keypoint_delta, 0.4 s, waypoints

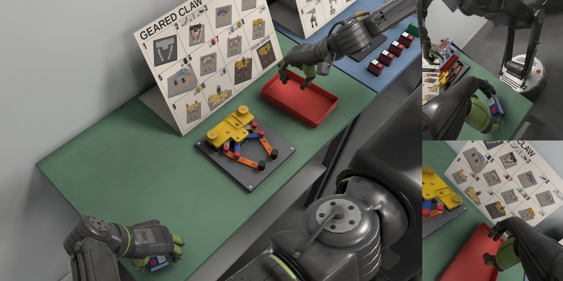R 230 834 772, 1 100 0, -83 1 56, 35, tips 15 22 124, 24 72 125, 6 72 125, -10 40 66, -22 39 59. L -109 888 297, 1 100 -1, -92 0 -40, 50, tips 15 -14 124, 24 -79 125, 6 -79 125, -10 -40 66, -21 -39 60. Base. Camera 915, 0 82 57, 100 0 0

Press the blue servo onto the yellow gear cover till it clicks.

R539502552496500506500500494t500500500i500500500m499500500r500500500l500500500 L500501500495499498503500502t500500500i500500500m500500500r500500500l500500500 B500500500
